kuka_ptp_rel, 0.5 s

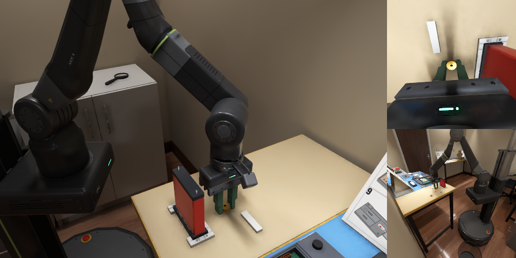R joints 16 46 87 0 48 -134, 528 -206 14, 0 0 -100, -89 -47 0, 24. Torso joints 450. Base. Camera 472 -680 504, -2 86 -51, 100 0 -4

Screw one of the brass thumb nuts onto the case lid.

PTP_REL {A1 0.25, A2 -4.16, A3 -0.64, A4 -0.02, A5 4.38, A6 -2.23}
GRIP(0.2)
